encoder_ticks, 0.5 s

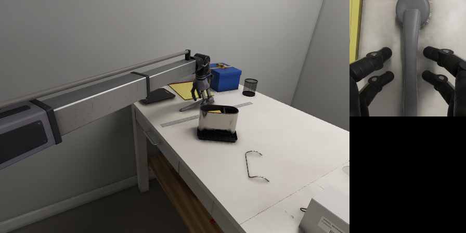R joints 65 311 310 4 -76 108, 563 -1043 895, 16 -20 -97, -98 -14 -14, 40, tips 19 -28 147, 18 28 146, -18 28 146, -18 -28 146. Torso joints 803. Camera -348 -359 1394, 77 -43 -48, -48 -88 2
2782,311,310,2088,1189,3274,40,19,-28,147,18,28,146,-18,28,146,-18,-28,146,803

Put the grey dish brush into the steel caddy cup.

2782,307,307,2087,1189,3279,26,19,-19,145,18,19,145,-18,19,145,-18,-20,145,803
